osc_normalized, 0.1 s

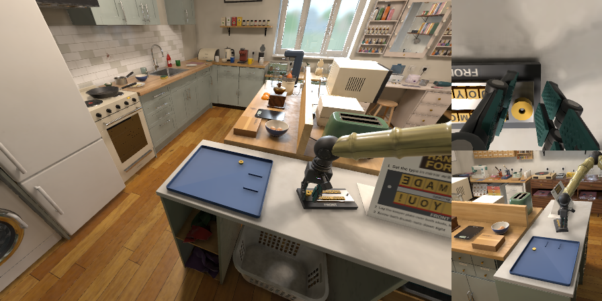R 617 -349 937, 0 0 -100, 32 95 0, 33. Base. Camera 138 -1 1507, 81 0 -59, -1 -100 0

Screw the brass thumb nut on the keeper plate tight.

[0.008, -0.003, 0.002, 0.000, 0.000, 0.000, 0.28, 0.000, 0.000, 0.000]
